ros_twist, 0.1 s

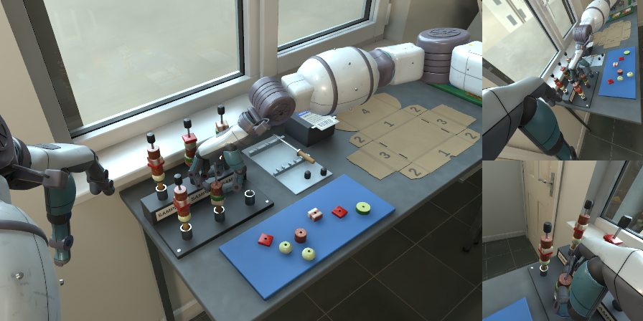R 745 57 908, -17 29 -94, 88 47 -1, 13, tips 24 34 133, 26 78 136, 9 55 79. L 693 384 1117, 0 0 -100, -54 84 0, 119, tips 22 14 152, 30 -130 154, 6 -130 154. Base. Camera 207 548 1576, 53 -57 -62, -75 -66 -3

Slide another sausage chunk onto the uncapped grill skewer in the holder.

right_twist: {linear: {x: 0.000, y: 0.001, z: 0.127}, angular: {x: 0.00, y: 0.00, z: 0.00}}
right_gripper: {position: 0.025}
right_thumb: {thumb_x: -0.002, thumb_y: -0.037, thumb_z: 0.001}
right_index: {index_x: -0.010, index_y: 0.062, index_z: 0.001}
right_middle: {middle_x: 0.000, middle_y: -0.010, middle_z: 0.050}
left_twist: {linear: {x: 0.000, y: 0.000, z: 0.000}, angular: {x: 0.00, y: 0.00, z: 0.00}}
left_gripper: {position: 0.119}
left_thumb: {thumb_x: 0.000, thumb_y: 0.000, thumb_z: 0.000}
left_index: {index_x: 0.000, index_y: 0.000, index_z: 0.000}
left_middle: {middle_x: 0.000, middle_y: 0.000, middle_z: 0.000}
cmd_vel: {linear: {x: 0.000, y: 0.000}, angular: {z: 0.00}}
